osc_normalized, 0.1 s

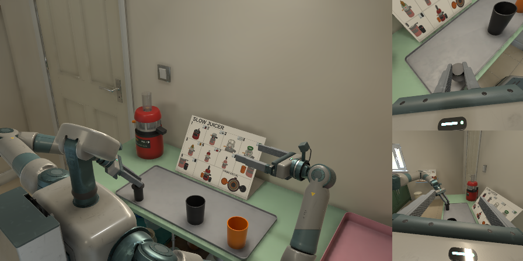R 616 -133 406, -3 100 -7, 99 2 -14, 128. L 490 363 103, 58 -35 -74, -52 -86 0, 30. Camera -309 -742 1057, 65 61 -46, 69 -73 1

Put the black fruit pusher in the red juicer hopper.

[0.000, 0.000, 0.000, 0.000, 0.000, 0.000, -1.00, 0.014, 0.012, 0.111, 0.005, 0.003, 0.021, 0.75]
